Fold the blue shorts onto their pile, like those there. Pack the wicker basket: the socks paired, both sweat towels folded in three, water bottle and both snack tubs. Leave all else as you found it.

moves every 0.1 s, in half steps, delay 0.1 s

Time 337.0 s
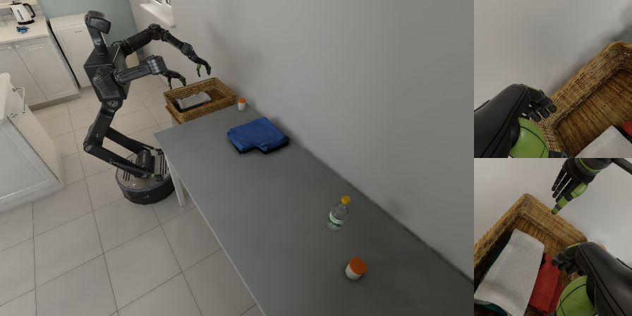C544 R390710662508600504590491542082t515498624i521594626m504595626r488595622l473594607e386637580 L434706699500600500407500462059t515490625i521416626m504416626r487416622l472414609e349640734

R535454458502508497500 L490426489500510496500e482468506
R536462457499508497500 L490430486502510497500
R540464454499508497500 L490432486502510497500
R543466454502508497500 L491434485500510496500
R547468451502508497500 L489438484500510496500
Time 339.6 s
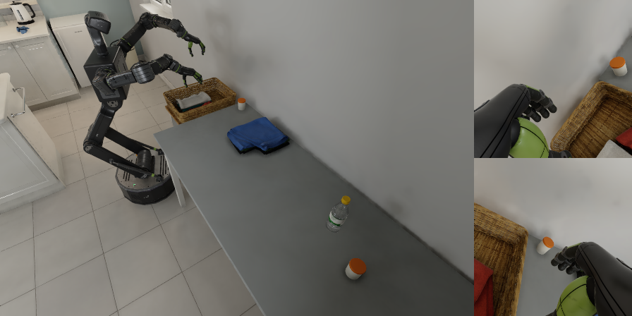C544 R424692631517599505595483525082t515498624i521594626m504595626r488595622l473593608e379633546 L429667689509600502402509483059t515490625i521416626m504416626r487416622l472414609e341624733

B493473500
B491464500
B489455500
L497496493 B487448500
R498498499 B486444500
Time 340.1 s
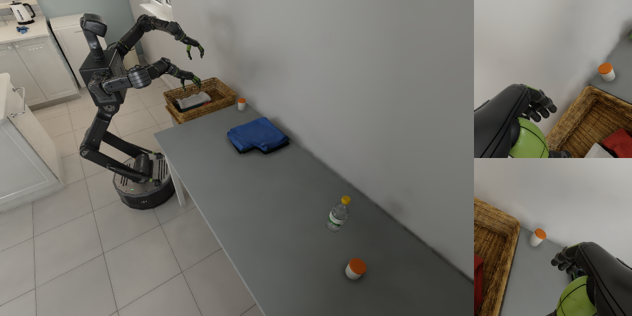C544 R423692612517599505595483525082t515498624i521594626m504595626r488595622l473593608e378633524 L427667670509600502402509483059t515490625i521416626m504416626r487416622l472414609e340624712

B485440500
B485437500
B484436500
B484436500
B485438500
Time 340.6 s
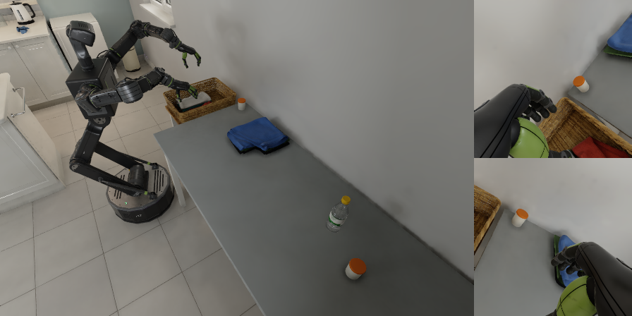C544 R421692582516599505595483525082t515498624i521594626m504595626r488595622l473593608e376633498 L425667639509600502402509483059t515490625i521416626m504416626r487416622l472414609e338624684

B486441500
B487447500
B489454500
B490461500
B492469500
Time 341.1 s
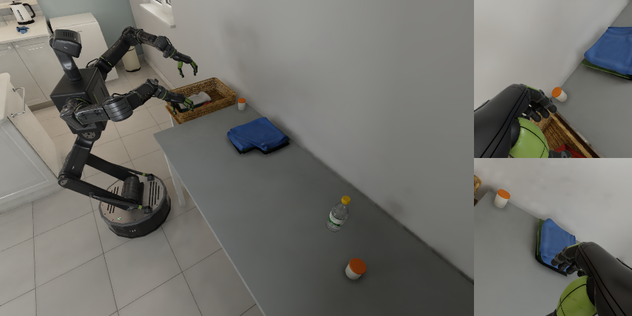C544 R418692548516598505595483525082t515498624i521594626m504595626r488595622l473593608e374633463 L423667605509600502402509483059t515490625i521416626m504416626r487416622l472414609e335624649

B495478500
B497488500
B499496500
B502497500
B504493500
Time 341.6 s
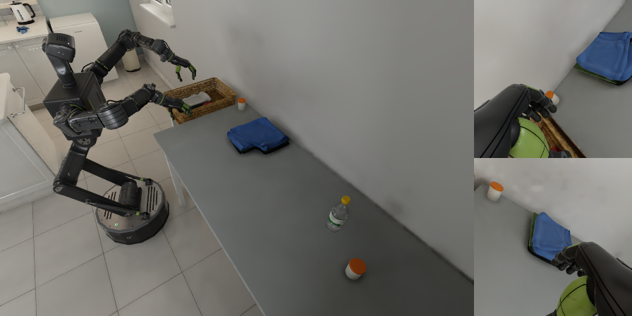C544 R418692539516599505595483525082t515498624i521594626m504595626r488595622l473593608e373633457 L423667597508600502402509483059t515490625i521416626m504416626r487416622l472414609e335624643

B506488501
B508484500
B510480500
B512476500
B514472501
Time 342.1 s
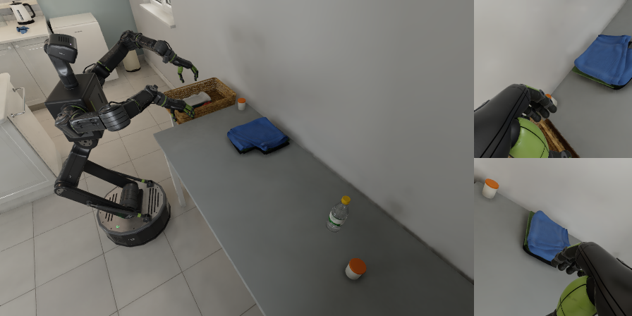C544 R423692533517599505595483525082t515498624i521594626m504595626r488595622l473593608e380633448 L428667590509600502402509483059t515490625i521416626m504416626r487416622l472414609e341624634

B516468501
B518465501
B520461500
B522457500
B523455500
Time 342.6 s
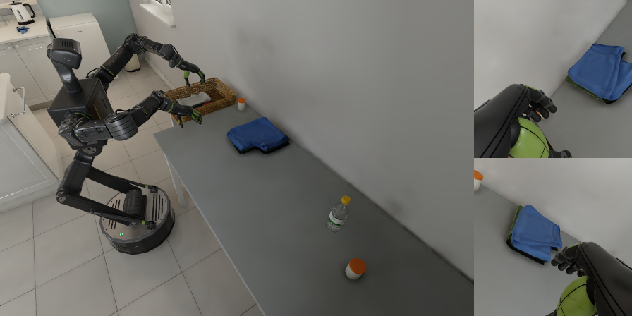C544 R436692517517599505595483525082t515498624i521594626m504595626r488595622l473593608e393633430 L440667575509600502402509483059t515490625i521416626m504416626r487416622l472414609e354624617

B524452501
B526449501
B527446501
B528443500
B529441500
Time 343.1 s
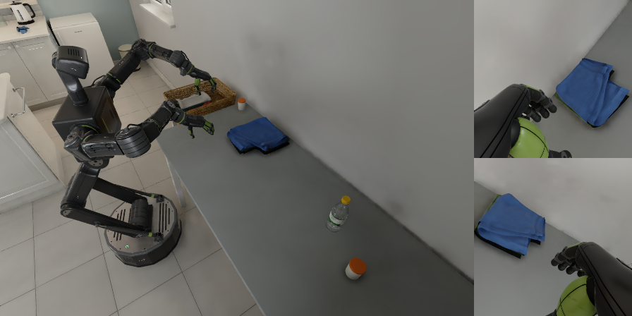C544 R454692493516599505595483526082t515498624i521594626m504595626r488595622l473593608e412633406 L458667551509600502402509482059t515490625i521416626m504416626r487416622l472414609e373624592

B531439501
B532437501
B533435501
B533434501
B534434501
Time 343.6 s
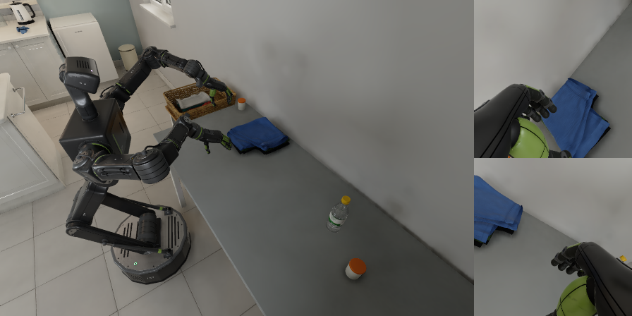C544 R477692463516599505595483526082t515498624i521594626m504595626r488595622l473593608e435633376 L481667521509600502402509482059t515490625i521416626m504416626r487416622l472414609e395624562

B534433501
B534433501
B534432501
B535432500
B535431500
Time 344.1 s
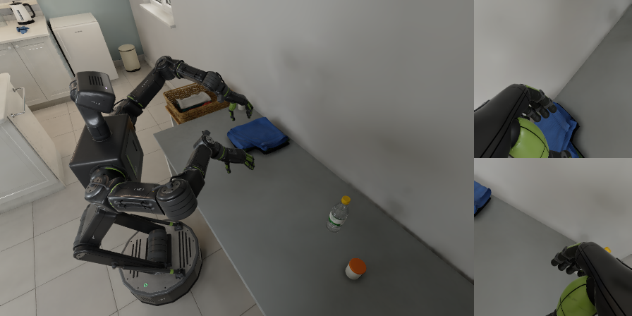C544 R501692431516599505595483526082t515498624i521594626m504595626r488595622l473593608e460633344 L505667489508600502402509482059t515490625i521416626m504416626r487416622l472414609e420624530

B534432501
B533433501
B533434501
B533435501
B532437501
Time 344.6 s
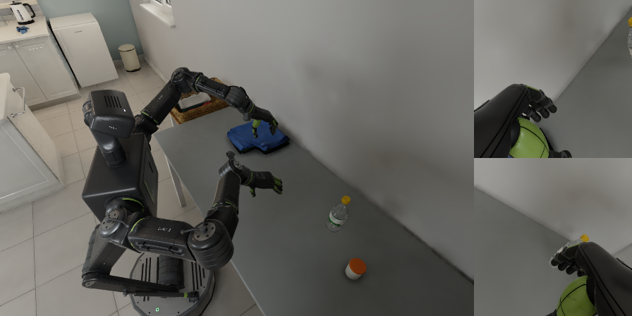C544 R523692402516599505595483526082t515498624i521594626m504595626r488595622l473593608e480633318 L527667460508600502402509482059t515490625i521416626m504416626r487416622l472414609e439624504

B531439501
B530441501
B529443501
B528445500
B526448500
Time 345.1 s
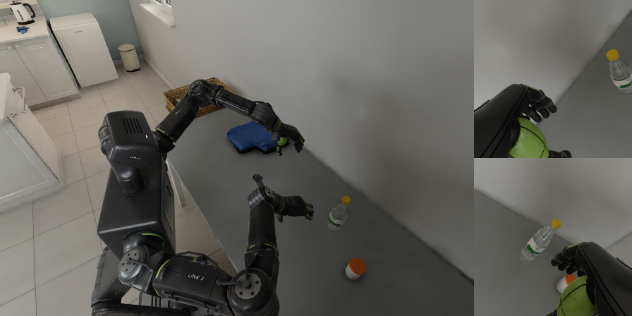C544 R546692374516599505595483527082t515498624i521594626m504595626r488595622l473593608e503633289 L550667432508600502402509481059t515490625i521416626m504416626r487416622l472414609e461624475

B525450500
B524453501
B522457501
B520461501
B518464500
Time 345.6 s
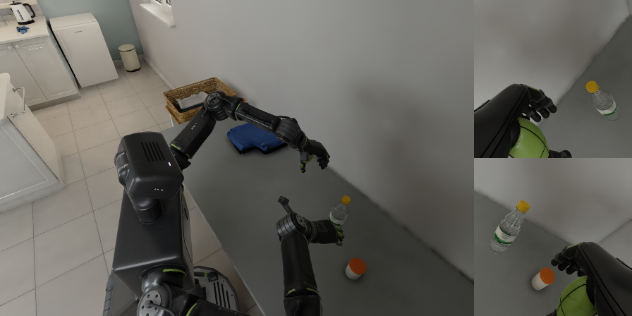C544 R565692349516599505595483527082t515498624i521594626m504595626r488595622l473593608e524633263 L569667407508600502402509481059t515490625i521416626m504416626r487416622l472414609e481624449

B517467500
B515470500
B512475501
B510479501
B509483500
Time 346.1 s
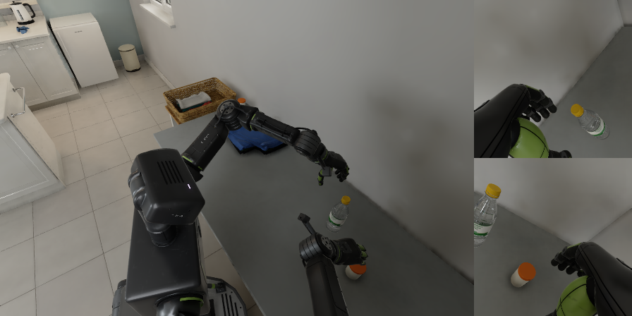C544 R576692335516599505595483527082t515498624i521594626m504595626r488595622l473593608e534633250 L580667393508600502402509481059t515490625i521416626m504416626r487416622l472414609e491624436

B507487500
B504491500
B502495500
hold
hold
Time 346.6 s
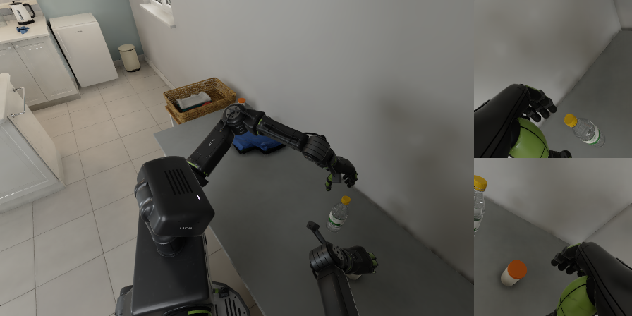C544 R580692330516599505595483527082t515498624i521594626m504595626r488595622l473593608e537633246 L583667388508600502402509481059t515490625i521416626m504416626r487416622l472414609e494624432

hold
hold
hold
hold
hold
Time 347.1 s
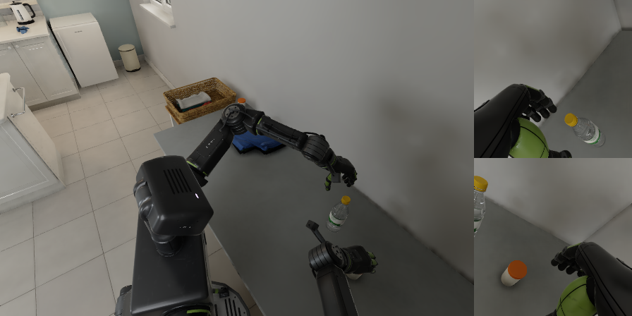C544 R580692331516599505595483527082t515498624i521594626m504595626r488595622l473593608e537633246 L583667388508600502402509481059t515490625i521416626m504416626r487416622l472414609e495624432

hold
hold
R505502503 L502500501
R512506507 L510506504
R520514513499498502500 L516512505499498502500
R527520517 L522514507
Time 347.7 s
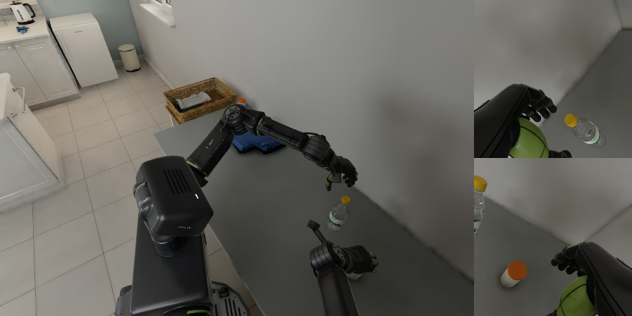C544 R582693332516599505595483527082t515498624i521594626m504595626r488595622l473593608e538634248 L585668389508600502402508481059t515490625i521416626m504416626r487416622l472414609e496625431

R533526523499496502500 L525518509500498504500
R536530522 L525522509
R536532522499498502500 L525524509501498503500
R532534520499498502500 L522524509499498502500
R529534521499496502500 L520524510498498503500
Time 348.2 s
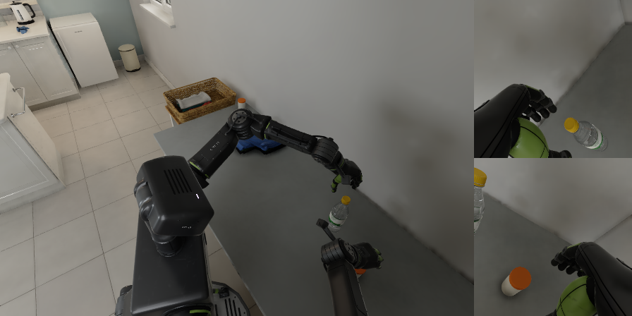C544 R591701338514599504594486530082t515498624i521594626m504595626r488595622l473593608e542640256 L592674391505600502402505479059t515490625i521416626m504416626r487416622l472414609e501629429

R528538520 L519524507
R527540517500498500500 L519524507501500503500
R525542513500496500500 L516526508501500503500
R522542514 L515528507499500502500
R520544513500498500500 L513528506499500502500e512514491
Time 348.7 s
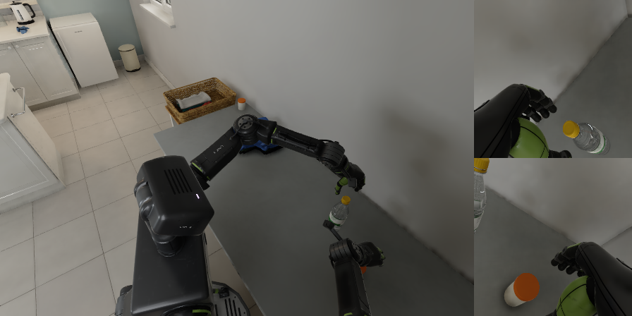C544 R599713343512599504593487533082t515498624i521594626m504595626r488595622l473593608e545647263 L597681394502600501402502478059t515490625i521416626m504416626r487416622l472414609e505634427

R519542512500498500500 L511526505e514510490
R515538510500498500500 L508522505501500503500
R508530505 L505516503
R505520503502498501500 L502510501
L500504500
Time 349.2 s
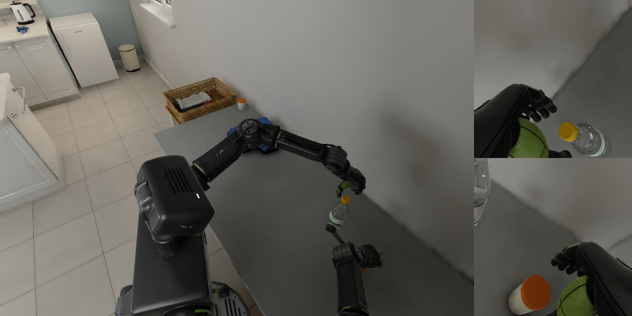C544 R603723346512599504593488534082t515498624i521594626m504595626r488595622l473593608e546653267 L600688395500600500402500479059t515490625i521416626m504416626r487416622l472414609e507636425

R498500499500500500500
hold
hold
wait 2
R498502499 L497500498t500495500i500504500m500505500r500505500l500505500
R498508499 L497504498
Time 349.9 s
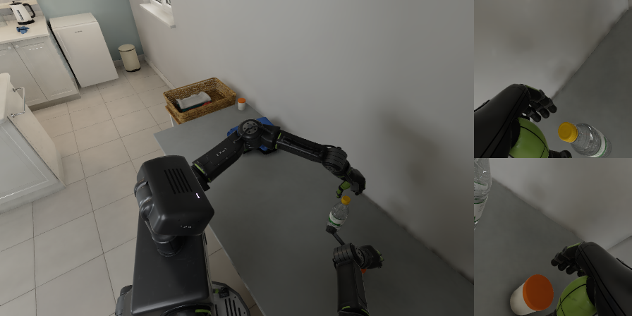C544 R603724346511599504593488535082t515498624i521594626m504595626r488595622l473593608e546654267 L600688396500600500402500478058t515490625i521416626m504417626r487416622l473414609e507636425

R498514499 L498510499t500498500i500500499m500501500
R498520499 L498514499t500494500i500502500m500501500
R498526499 L498516499t500501500i500501500
R498530499 L497518501t500497499i500503500m500503499
R498532499 L497520501t500501500i500501500m500501500
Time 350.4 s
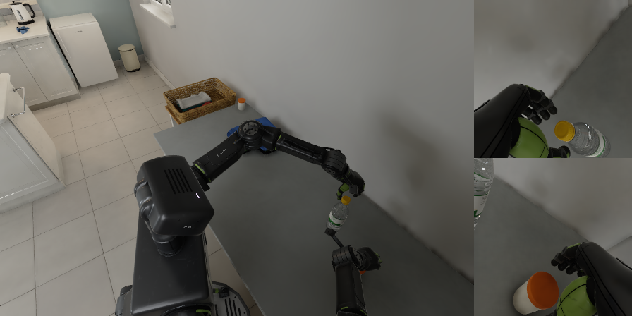C544 R603730346511599504593488535082t515498624i521594626m504595626r488595622l473593608e546658268 L601692396500600500402500478049t515485625i521420625m504421626r487421622l473419609e507638426

R498530499 L498520499
R498528499 L498516499
R498524499 L498514499
R498516499 L498510499
R497510498 L498506499
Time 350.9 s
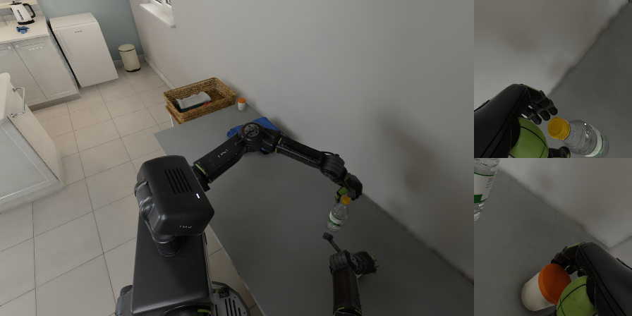C544 R604738346511599504593488535082t515498624i521594626m504595626r488595622l473593608e547662270 L601698396500600500402500478049t515485625i521421625m504421626r487421622l473419609e508641426

R497504498
hold
L497498498
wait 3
Lt500495500i500505500m500506500r500505500l500505500
hold
